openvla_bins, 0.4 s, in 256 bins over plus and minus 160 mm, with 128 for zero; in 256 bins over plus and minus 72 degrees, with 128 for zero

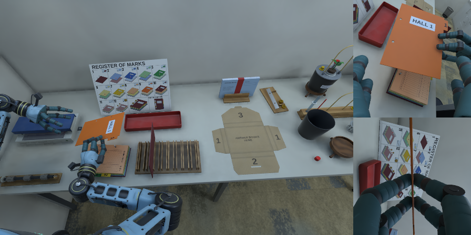R -339 96 815, -5 -70 71, -26 -68 -69, 0, tips 19 -5 129, 19 6 130, -19 7 130, -19 -4 131. L -495 14 836, 89 32 34, 17 46 -87, 112, tips 19 66 131, 19 -66 131, -19 -66 131, -19 66 131. Base. Camera 909, -3 -58 -81

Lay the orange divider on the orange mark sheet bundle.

116 195 147 133 122 144 0 128 127 130 128 128 128 128 128 128 128 128 128 128 128 128 128 128 128 255 128 128 128 128 128 128 128 128 128 128 128 128 128 128 128
